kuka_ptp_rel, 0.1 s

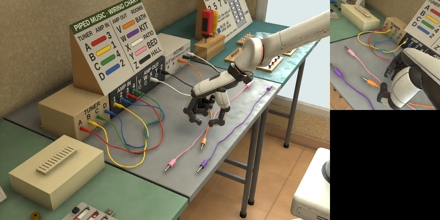R joints -1 -9 133 35 32 -56, 514 109 51, -4 17 -99, 95 31 1, 7, tips 24 46 155, 25 88 157, 9 61 105, -14 57 93, -30 56 84. Torso joints 317. Base. Camera 29 1137 800, 45 -72 -52, -85 -53 0

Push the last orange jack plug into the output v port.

GRIP(6.7)
